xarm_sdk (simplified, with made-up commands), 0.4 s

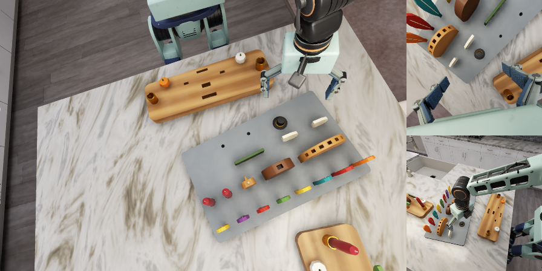R 557 269 146, 10 3 -99, -32 -95 -6, 138. Camera 811 76 700, -33 -11 -94, 16 97 -17
arm.set_servo_cartesian([557.5, 269.0, 145.7, -176.7, -5.0, -18.9])
arm.set_gripper_position(850)

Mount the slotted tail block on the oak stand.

arm.set_servo_cartesian([616.2, 294.5, 141.2, -177.3, -7.9, -1.7])
